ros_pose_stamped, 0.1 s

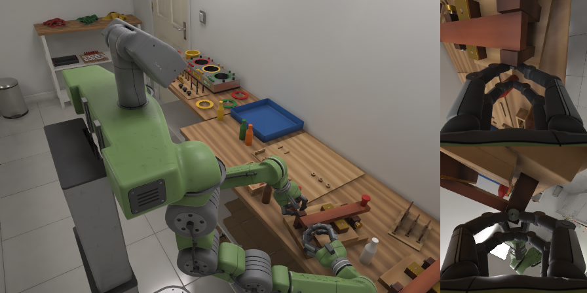R 522 -227 104, 25 96 -13, -89 17 -42, 14, tips 19 -15 131, 18 15 131, -18 7 130, -18 -5 130. L 551 -117 94, 50 -13 -86, -83 20 -51, 8, tips 18 12 145, 18 -12 145, -18 -6 146, -18 4 146. Base. Camera -140 -634 961, 44 67 -59, 85 -52 4
right_pose: {position: {x: 0.5221, y: -0.2271, z: 0.1038}, orientation: {x: -0.581, y: 0.479, z: 0.280, w: 0.596}}
right_gripper: {position: 0.0137}
right_thumb: {thumb_x: 0.0190, thumb_y: -0.0146, thumb_z: 0.1312}
right_index: {index_x: 0.0184, index_y: 0.0152, index_z: 0.1309}
right_middle: {middle_x: -0.0184, middle_y: 0.0070, middle_z: 0.1301}
right_ring: {ring_x: -0.0184, ring_y: -0.0046, ring_z: 0.1304}
left_pose: {position: {x: 0.5511, y: -0.1169, z: 0.0942}, orientation: {x: -0.595, y: 0.759, z: -0.211, w: 0.161}}
left_gripper: {position: 0.0081}
left_thumb: {thumb_x: 0.0184, thumb_y: 0.0118, thumb_z: 0.1454}
left_index: {index_x: 0.0184, index_y: -0.0123, index_z: 0.1454}
left_middle: {middle_x: -0.0184, middle_y: -0.0061, middle_z: 0.1456}
left_ring: {ring_x: -0.0184, ring_y: 0.0040, ring_z: 0.1455}
base: {forward: 0.0000, left: 0.0000, turn_left: 0.000}

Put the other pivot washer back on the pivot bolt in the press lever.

right_pose: {position: {x: 0.5227, y: -0.2238, z: 0.1049}, orientation: {x: -0.581, y: 0.479, z: 0.280, w: 0.596}}
right_gripper: {position: 0.0000}
right_thumb: {thumb_x: 0.0188, thumb_y: -0.0094, thumb_z: 0.1282}
right_index: {index_x: 0.0194, index_y: 0.0075, index_z: 0.1270}
right_middle: {middle_x: -0.0184, middle_y: 0.0014, middle_z: 0.1269}
right_ring: {ring_x: -0.0184, ring_y: 0.0017, ring_z: 0.1270}
left_pose: {position: {x: 0.5510, y: -0.1169, z: 0.0942}, orientation: {x: -0.595, y: 0.759, z: -0.211, w: 0.161}}
left_gripper: {position: 0.0000}
left_thumb: {thumb_x: 0.0184, thumb_y: -0.0033, thumb_z: 0.1384}
left_index: {index_x: 0.0184, index_y: 0.0095, index_z: 0.1349}
left_middle: {middle_x: -0.0184, middle_y: 0.0159, middle_z: 0.1327}
left_ring: {ring_x: -0.0184, ring_y: -0.0181, ring_z: 0.1325}
base: {forward: -0.0001, left: -0.0001, turn_left: 0.000}
